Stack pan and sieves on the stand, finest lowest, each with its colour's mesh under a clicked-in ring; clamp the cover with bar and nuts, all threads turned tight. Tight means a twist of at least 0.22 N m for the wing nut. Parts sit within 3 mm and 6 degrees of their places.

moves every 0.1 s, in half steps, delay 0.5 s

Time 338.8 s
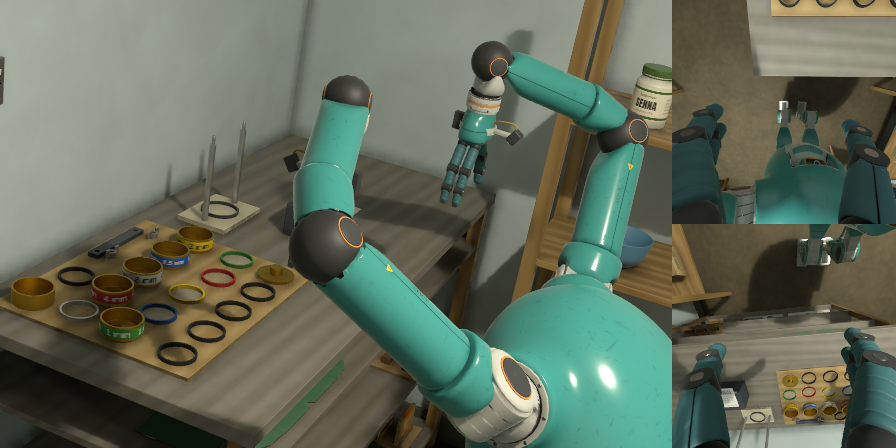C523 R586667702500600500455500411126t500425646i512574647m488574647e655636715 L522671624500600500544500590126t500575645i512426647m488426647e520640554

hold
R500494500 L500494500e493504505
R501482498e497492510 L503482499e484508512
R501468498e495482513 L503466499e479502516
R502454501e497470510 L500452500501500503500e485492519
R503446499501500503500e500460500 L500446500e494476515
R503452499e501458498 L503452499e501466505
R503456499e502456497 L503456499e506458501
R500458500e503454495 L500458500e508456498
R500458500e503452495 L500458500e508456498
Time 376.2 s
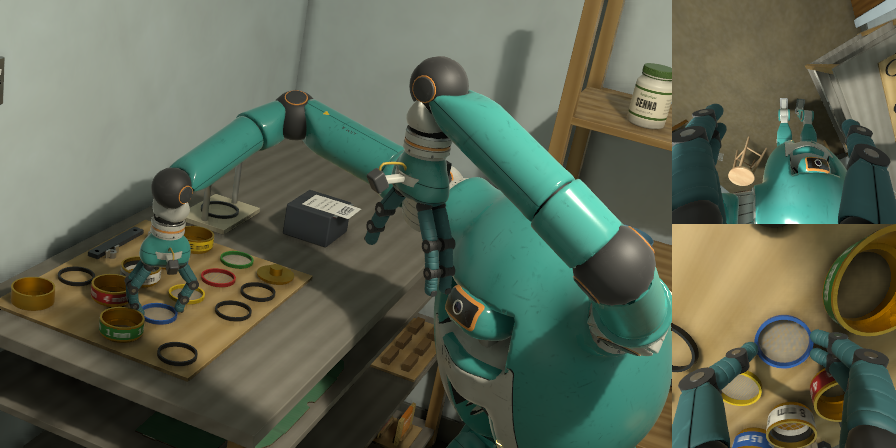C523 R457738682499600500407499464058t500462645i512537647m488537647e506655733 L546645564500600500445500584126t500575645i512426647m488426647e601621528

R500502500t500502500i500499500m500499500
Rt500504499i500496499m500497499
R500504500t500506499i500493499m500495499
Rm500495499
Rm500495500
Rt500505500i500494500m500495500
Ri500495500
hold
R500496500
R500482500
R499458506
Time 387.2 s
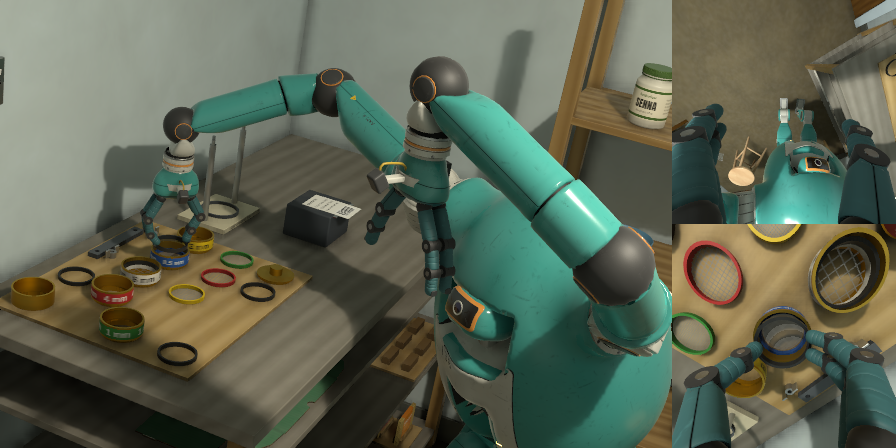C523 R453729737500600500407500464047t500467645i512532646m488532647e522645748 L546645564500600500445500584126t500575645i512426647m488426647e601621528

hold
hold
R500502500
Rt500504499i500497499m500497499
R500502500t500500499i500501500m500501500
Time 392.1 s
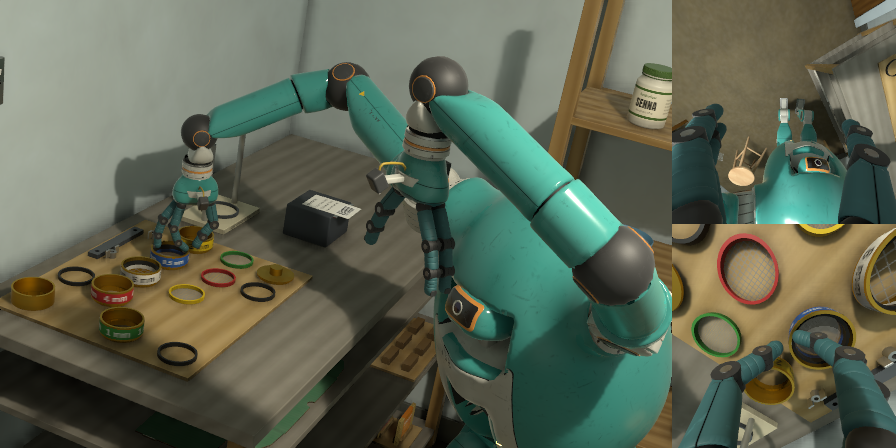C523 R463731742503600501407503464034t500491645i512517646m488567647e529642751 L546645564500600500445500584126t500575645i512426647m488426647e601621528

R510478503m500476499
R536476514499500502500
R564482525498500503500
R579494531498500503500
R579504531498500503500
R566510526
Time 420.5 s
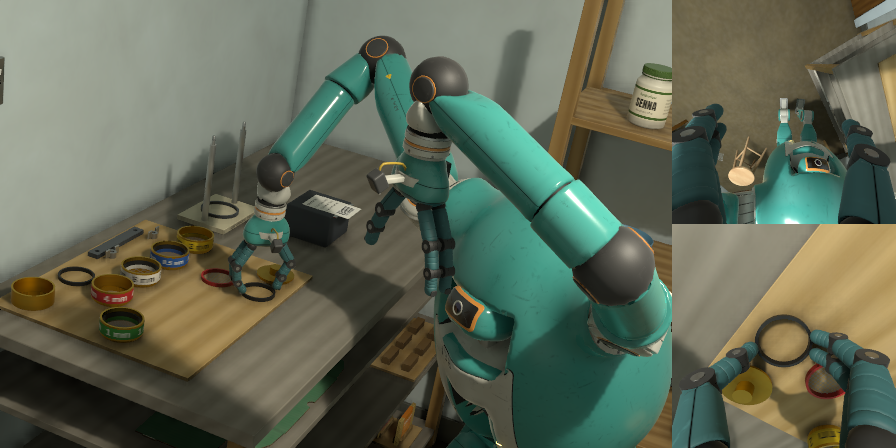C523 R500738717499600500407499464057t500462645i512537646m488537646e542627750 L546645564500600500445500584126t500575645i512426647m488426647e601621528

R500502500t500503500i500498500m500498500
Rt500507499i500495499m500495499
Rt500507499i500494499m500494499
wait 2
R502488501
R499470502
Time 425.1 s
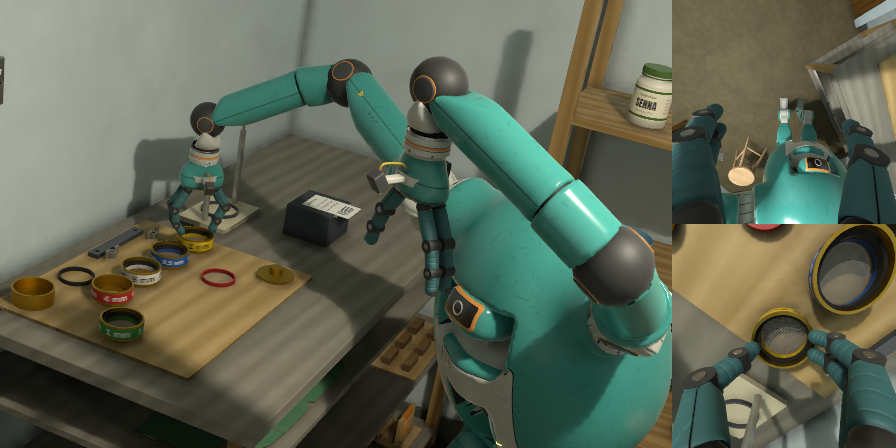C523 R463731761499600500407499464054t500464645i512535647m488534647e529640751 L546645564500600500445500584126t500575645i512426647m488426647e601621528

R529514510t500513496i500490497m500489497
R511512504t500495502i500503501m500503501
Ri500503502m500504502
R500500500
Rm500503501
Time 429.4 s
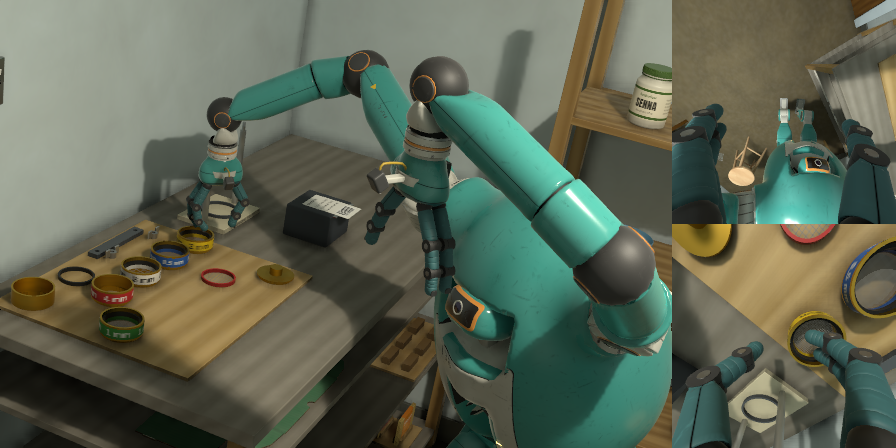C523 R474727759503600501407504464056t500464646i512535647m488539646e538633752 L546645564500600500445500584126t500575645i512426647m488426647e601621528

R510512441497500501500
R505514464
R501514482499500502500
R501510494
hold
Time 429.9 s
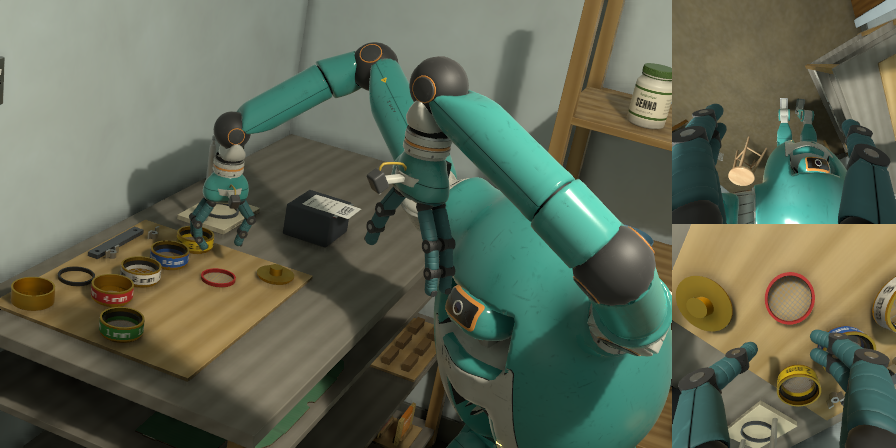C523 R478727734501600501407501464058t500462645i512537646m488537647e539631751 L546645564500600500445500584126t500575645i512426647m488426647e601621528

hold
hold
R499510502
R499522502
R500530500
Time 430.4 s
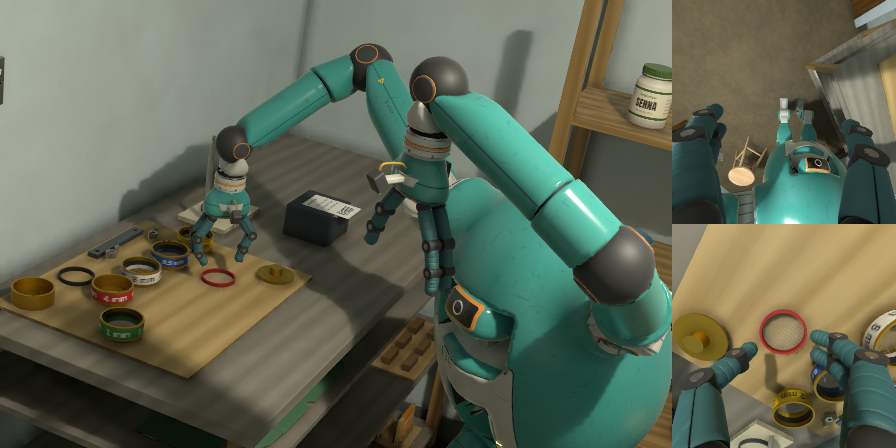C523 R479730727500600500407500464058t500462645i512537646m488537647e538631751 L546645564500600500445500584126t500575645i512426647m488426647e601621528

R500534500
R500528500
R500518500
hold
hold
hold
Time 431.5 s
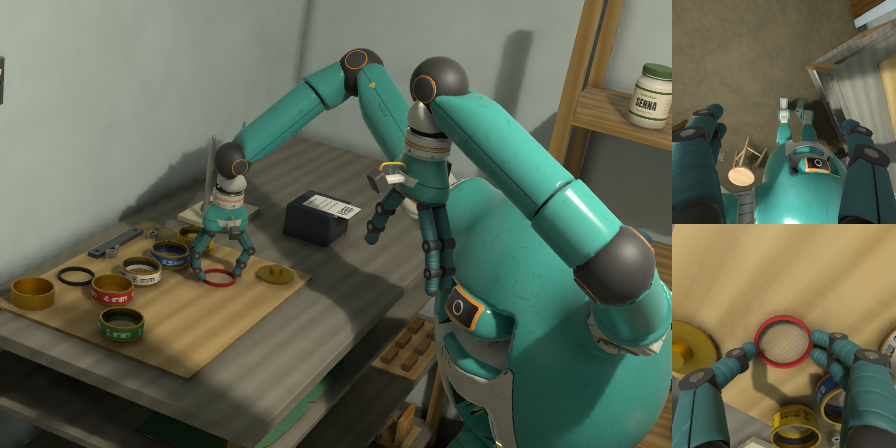C523 R479738727500600500407500464055t500463645i512535647m488535647e534634750 L546645564500600500445500584126t500575645i512426647m488426647e601621528

Rt500507499i500494499m500494499
Ri500495500m500495500
Ri500495500
hold
R502498501t500506499
R502488501
R498466499
R498442499
R481440494
R448458482
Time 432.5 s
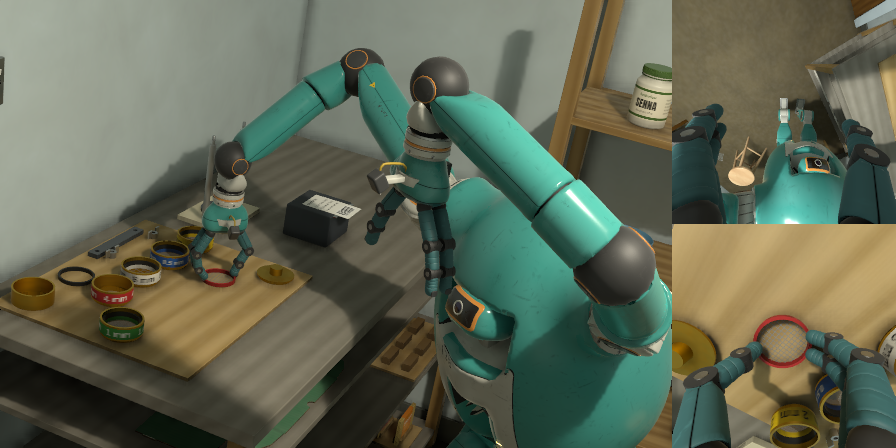C523 R479738727499600500407499464048t500467645i512532646m488532646e534634750 L546645564500600500445500584126t500575645i512426647m488426647e601621528

R427480474
R423496474
R434502478
R448502482
R462502485
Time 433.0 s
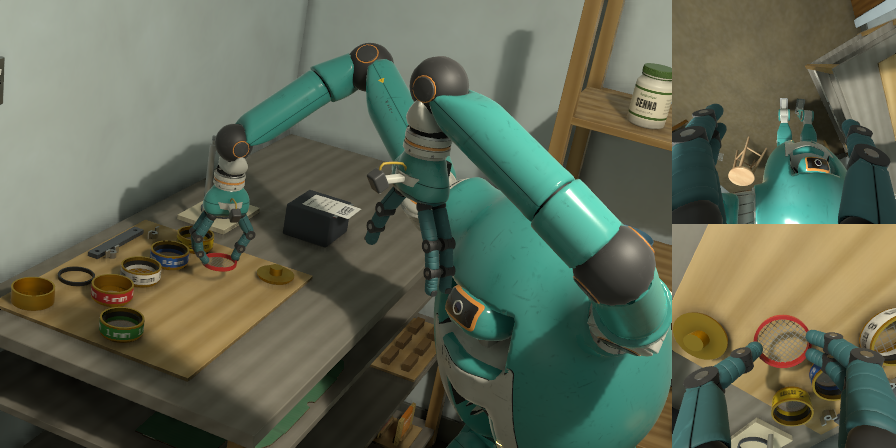C523 R476726726499600500407499464047t500467645i512532647m488532647e535632750 L546645564500600500445500584126t500575645i512426647m488426647e601621528

R475502491
R486500497
R494500499
hold
hold
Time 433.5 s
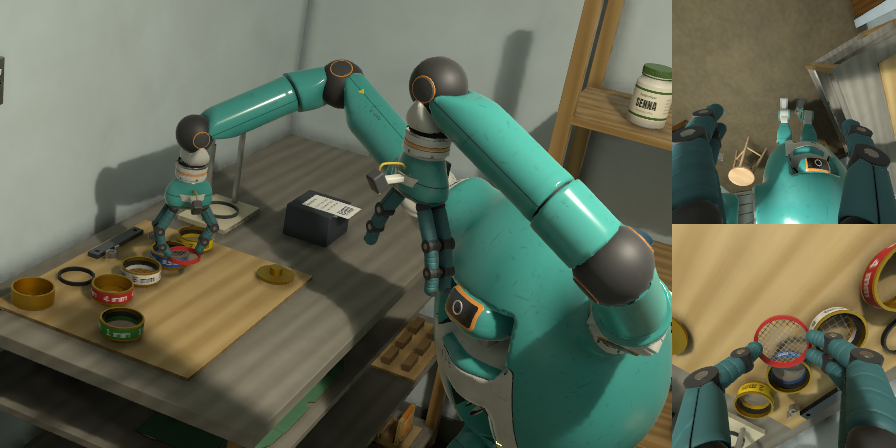C523 R459725720500600500407500464047t500467645i512532647m488532647e523643747 L546645564500600500445500584126t500575645i512426647m488426647e601621528

B501500500
B509503500
B522506500
B537510500
B548513500
B553515500
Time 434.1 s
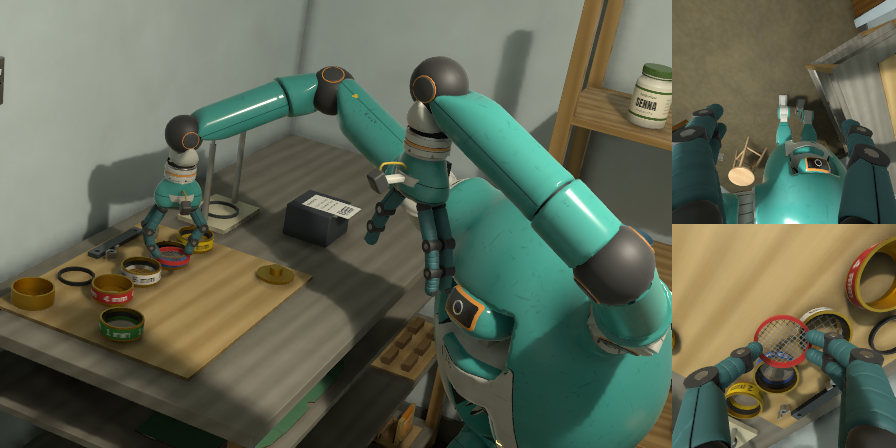C523 R456725719500600500407500464047t500467645i512532647m488532647e522644747 L546645564500600500445500584126t500575645i512426647m488426647e601621528

B551514500
B543512500
B529508500
B513504500
hold
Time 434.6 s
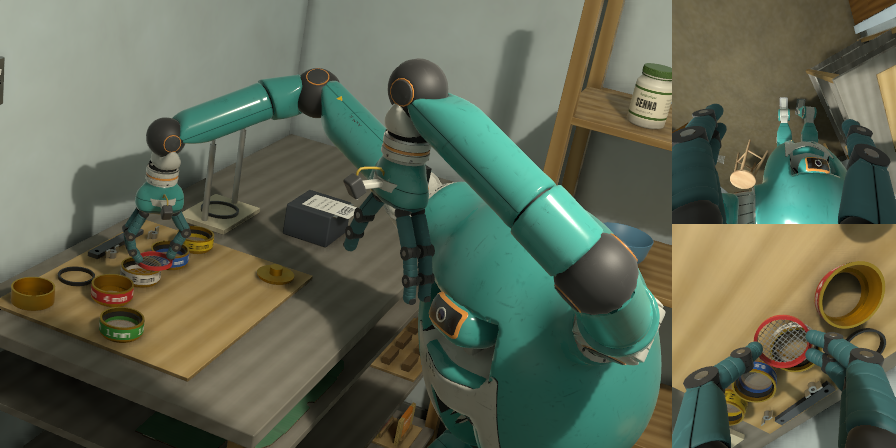C523 R444726705500600500407500464047t500467645i512532647m488532647e508644731 L533645551500600500445500584126t500575645i512426647m488426647e587621513

R506498506
hold
hold
hold
hold
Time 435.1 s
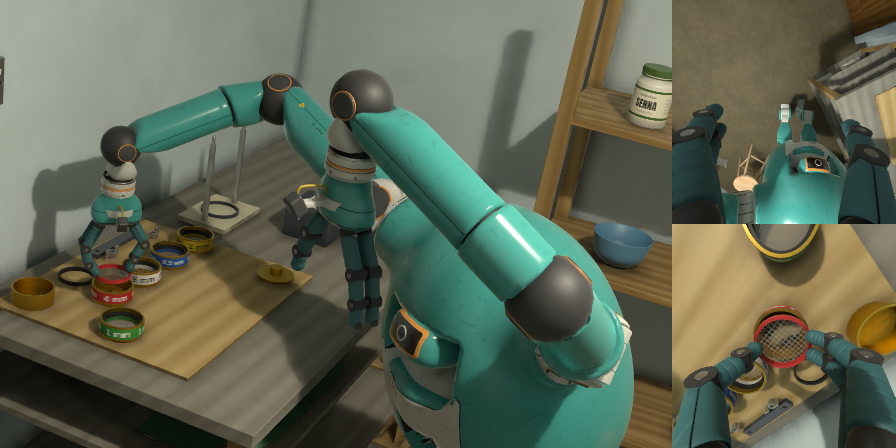C523 R432726692500600500407500464047t500467645i512532647m488532647e498644720 L521645537500600501445500584126t500575645i512426647m488426647e578621502

hold
R500504500
R498508499
R497510501
R499508502
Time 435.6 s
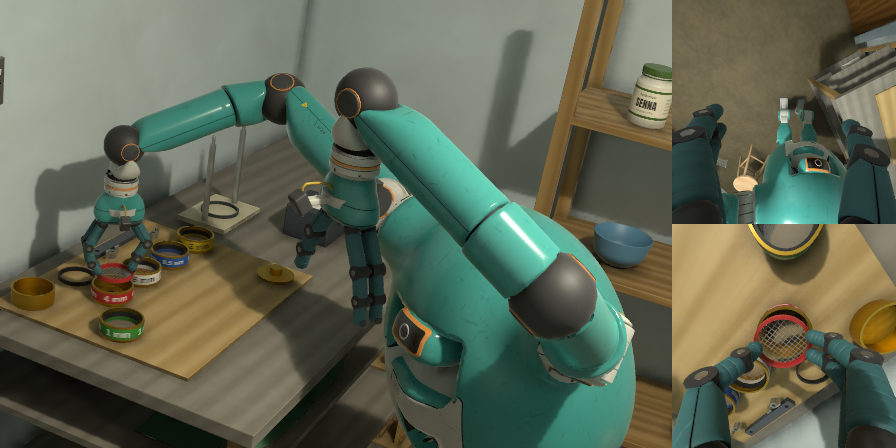C523 R433726693500600500407500464047t500467645i512532647m488532647e499644721 L522645538500600500445500584126t500575645i512426647m488426647e578621502

hold
hold
hold
R499506497
R499512495
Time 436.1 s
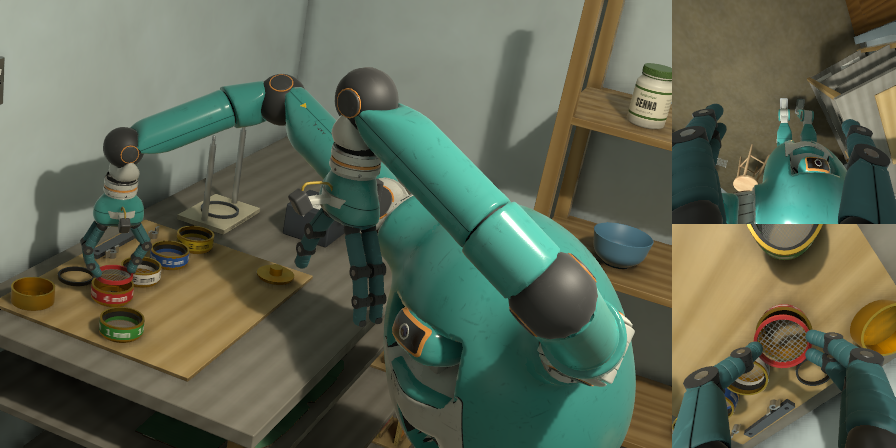C523 R433727693500600500407500464047t500467645i512532647m488532647e498645720 L523645538500600500445500584126t500575645i512426647m488426647e578621502

R499512495
R498508499
R500508500
R502508501
hold
hold
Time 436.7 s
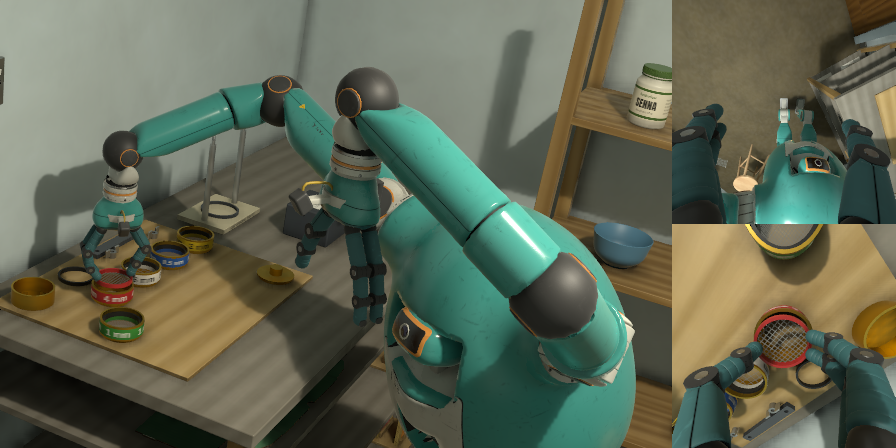C523 R433729692500600500407500464047t500467645i512532647m488532647e497645720 L523645538500600500445500584126t500575645i512426647m488426647e578621502

hold
R498502499t500505499i500496499
Rt500501500i500499500m500499500
R500502500t500498500i500502500m500502500
Rt500497500i500503500m500503500
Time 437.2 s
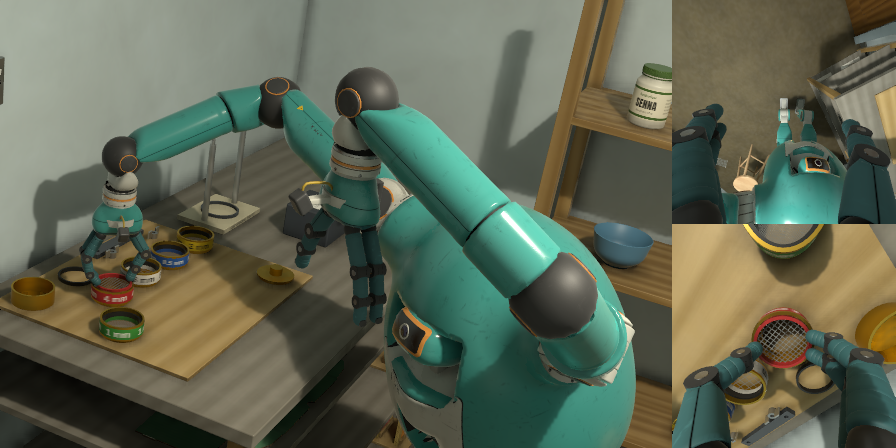C523 R433731692500600500407500464047t500467645i512532647m488532647e497646720 L523645538500600500445500584126t500575645i512426647m488426647e578621502

Rt500496500
hold
R500498500t500497500i500503500m500503500
R497488501
R492478507
R473476524
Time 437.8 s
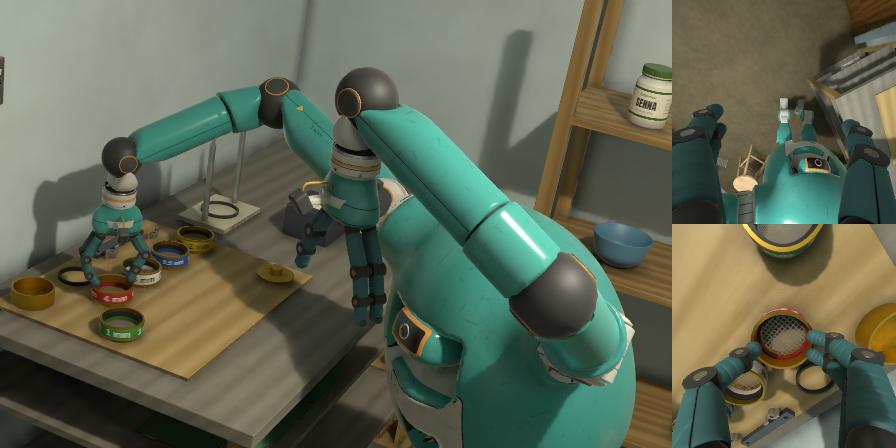C523 R433731692500600500407500464053t500464645i512534647m488534647e497646720 L523645538500600500445500584126t500575645i512426647m488426647e578621502

R449482540
R437494549
R434504550
R445510544
R461512533
R475514520
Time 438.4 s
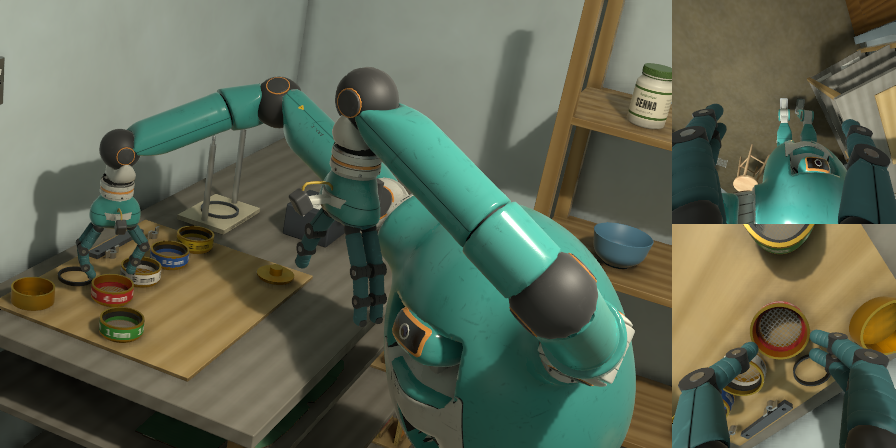C523 R429727696500600500407499464057t500462645i512536646m488537647e495648719 L523645538500600500445500584126t500575645i512426647m488426647e578621502

R488514509
R496510502
hold
hold
hold
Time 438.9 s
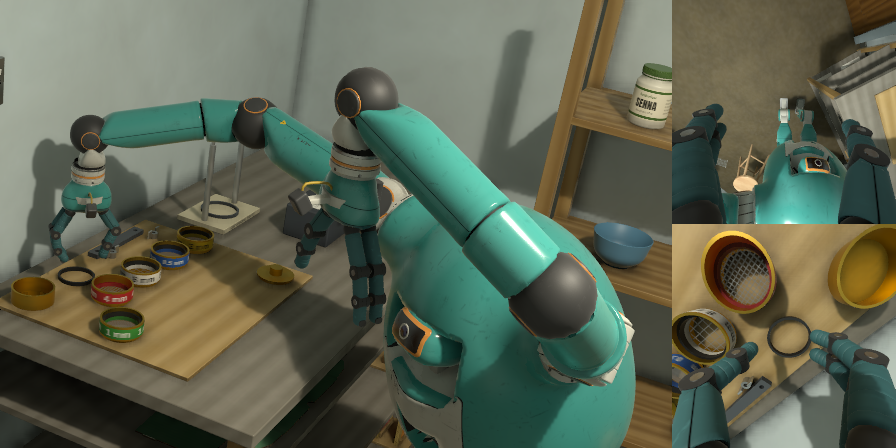C523 R414728707500600499407500464057t500462645i512536646m488537647e487657714 L523645538500600500445500584126t500575645i512426647m488426647e578621502

R497508501
R497520501
R497530501
R498534499
R498528499
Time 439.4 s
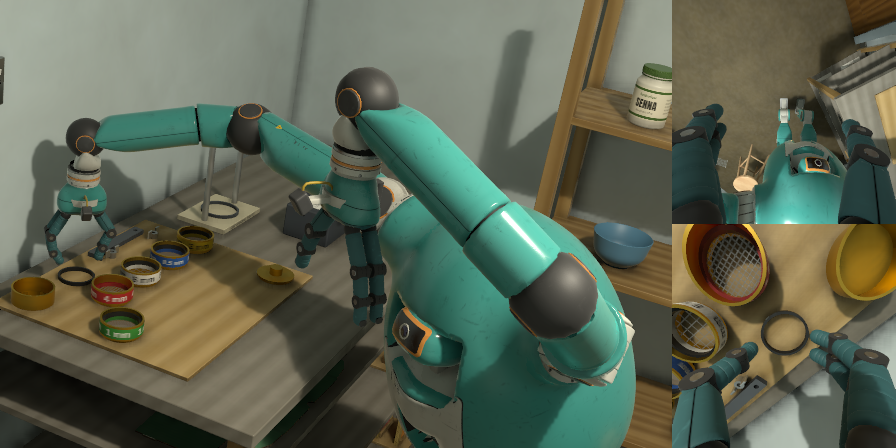C523 R413730707499600500407499464057t500462645i512536646m488537647e487658714 L523645538500600500445500584126t500575645i512426647m488426647e578621502

R500518500
R502510501
hold
hold
Rt500504500i500496500m500496500
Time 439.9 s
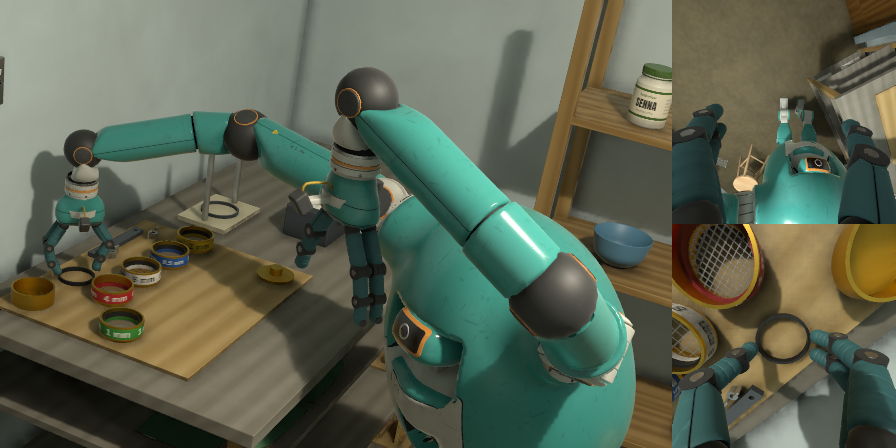C523 R412737707499600499407499464057t500462645i512536646m488537647e485661712 L523645538500600500445500584126t500575645i512426647m488426647e578621502

Rt500511500i500489500m500489500
R500502500t500503500i500498500m500498500
R500504500t500506499i500495499m500495499
Rt500507499i500494499m500494499
hold
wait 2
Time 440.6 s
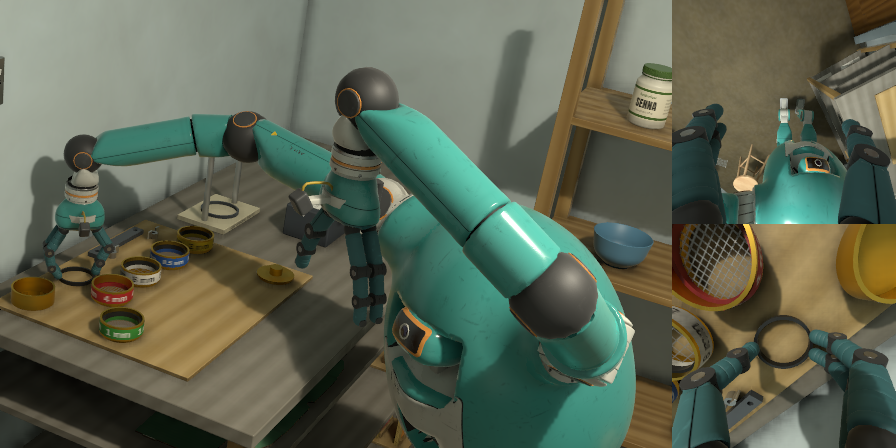C523 R412738707499600499407499464049t500467645i512533647m488533647e485662713 L523645538500600500445500584126t500575645i512426647m488426647e578621502

R500494500
R500478500
R500452500
R507436495
R530446476
R556470458
R566488450500502500500
R562498452
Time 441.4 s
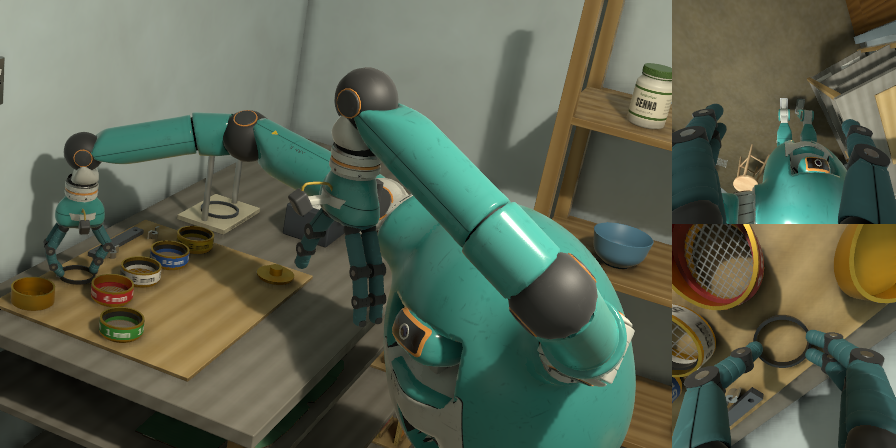C523 R413735707499600500407499464048t500467646i512532646m488532647e486660713 L522645538500600500445500584126t500575645i512426647m488426647e578621502

R551506463
R539510472
R525510480
R513508489
R506506497
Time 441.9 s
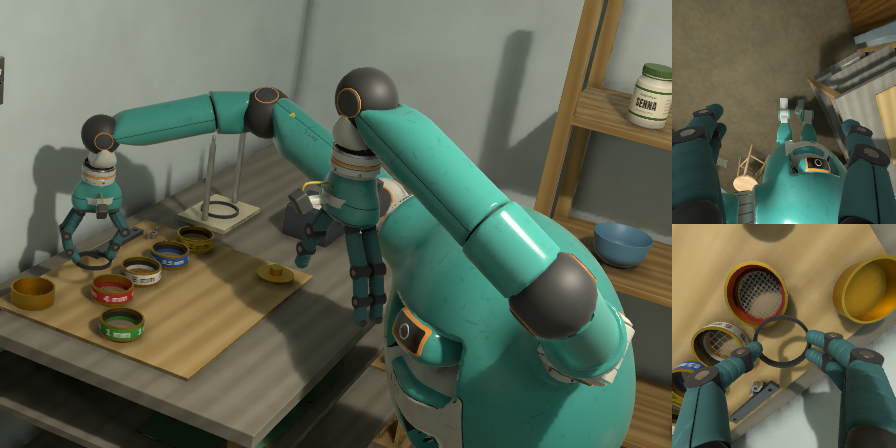C523 R425725698499600500406499465047t500467646i512532646m488532647e495647719 L523645538500600500445500584126t500575645i512426647m488426647e578621502

hold
hold
hold
R499506495
R500512493
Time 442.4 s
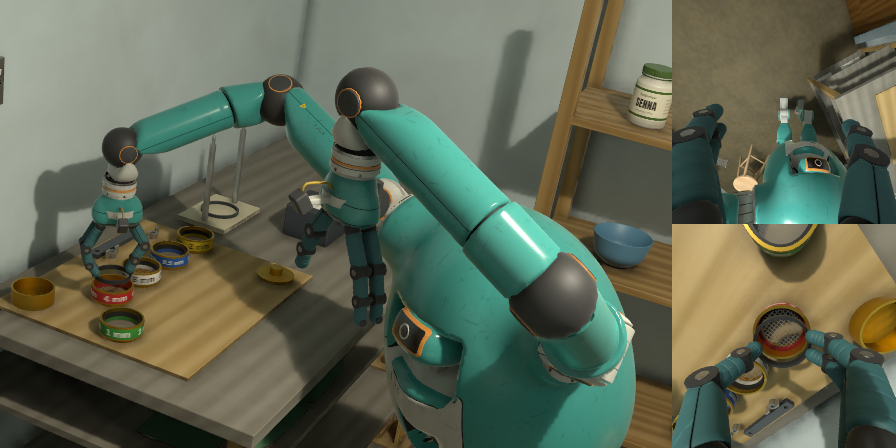C523 R433727693499600500406499465047t500467646i512532646m488532647e498644720 L523645538500600500445500584126t500575645i512426647m488426647e578621502

R500512496
R500508500
R499508502
R499508502
hold
hold
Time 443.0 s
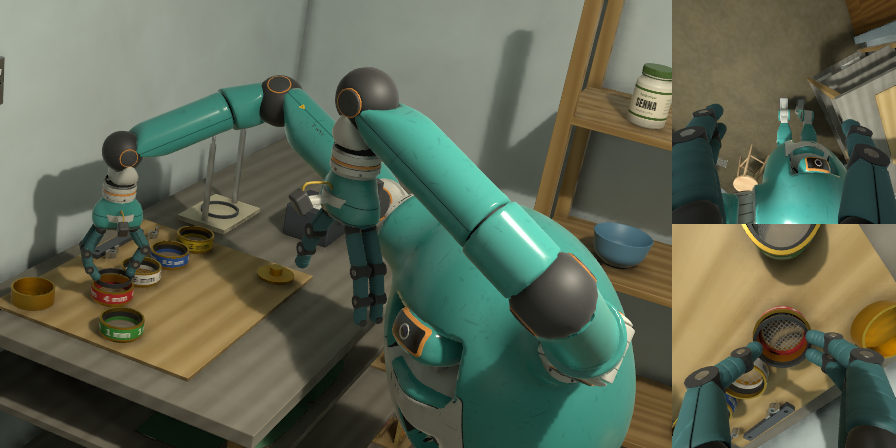C523 R433729692499600500406499465047t500467646i512532646m488532647e497645720 L523645538500600500445500584126t500575645i512426647m488426647e578621502

hold
R500502500t500506499i500496499m500496499
R500504500t500502500i500499500m500499500
Rt500498500i500502500m500502500
Rt500497500i500503500m500503500
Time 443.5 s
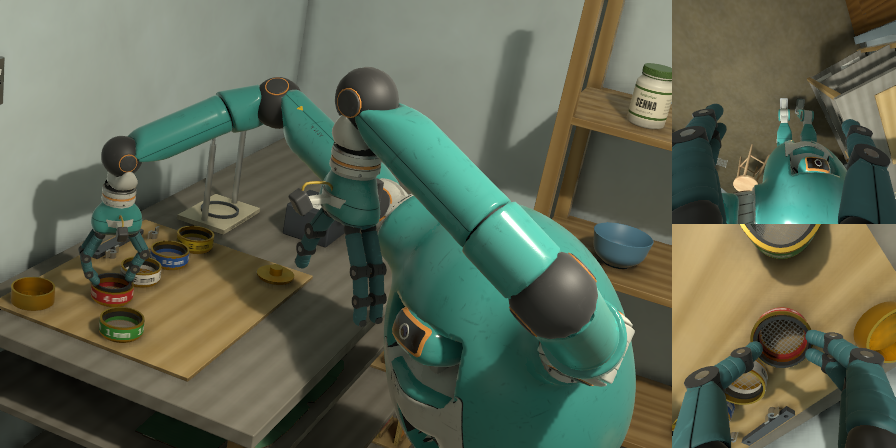C523 R432730692499600500406499465047t500467646i512532646m488532647e497646720 L523645538500600500445500584126t500575645i512426647m488426647e578621502

Rt500496500i500504500
Rt500498500i500502500
Rt500505500i500496500m500495500
R506494501502500497500t500512500i500488500m500488500
R516490504504500493500t500512500i500488500m500488500
R537494512t500505499i500496499m500496499
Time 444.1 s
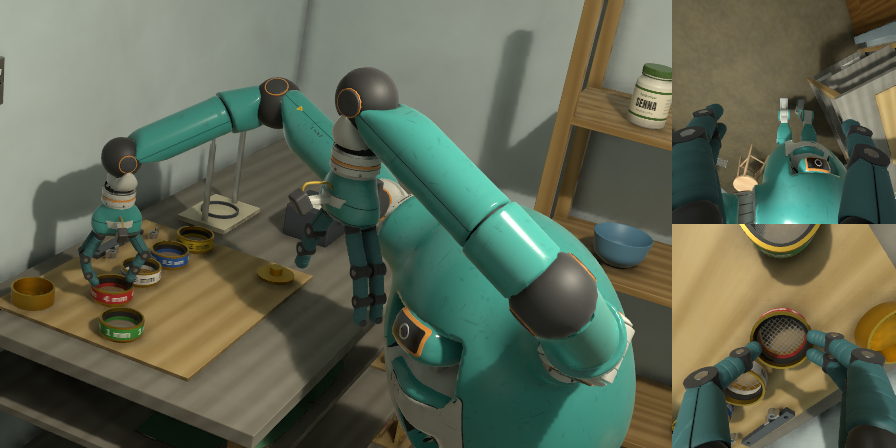C523 R432731692499600500406499465053t500464646i512534646m488534647e497646720 L523645538500600500445500584126t500575645i512426647m488426647e578621502

R552500518499500497500t500516495i500488497m500488497
R546508517t500505499i500497500m500497500
R526514510t500512496i500490498m500490498
R511512504t500494503i500503502m500503502
Rt500494502i500503501
hold
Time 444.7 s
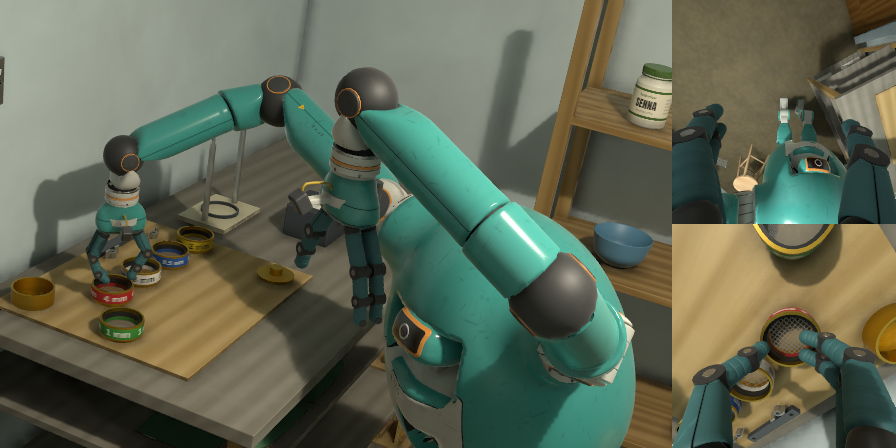C523 R438730694502600502406503465032t500475645i512524646m488524646e501642721 L522645538500600500445500584126t500575645i512426647m488426647e578621502

hold
R500500500t500508501i500495501m500510500
Rt500513500i500495500m500520501
Rt500512500i500495500m500525502
Rm500525501
